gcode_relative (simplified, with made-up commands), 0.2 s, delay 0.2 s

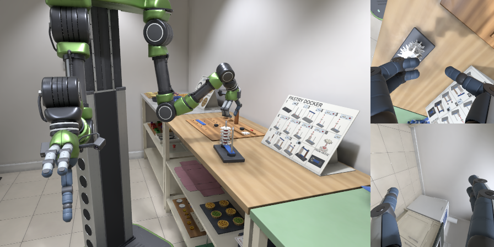R 533 -536 227, 74 -50 -45, 37 -25 89, 126, tips 0 -75 146, 12 74 147, -12 74 147. L 387 423 167, 1 -1 -100, 13 99 -1, 42, tips 0 30 130, 12 -29 131, -12 -29 131. Base. Camera 976 -742 482, -58 77 -26, 80 61 1

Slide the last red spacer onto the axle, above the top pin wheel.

T2 G91 G1 X-2.4 Y30.4 Z-10.4 A-0.1 B0.0 C7.6 S42.3
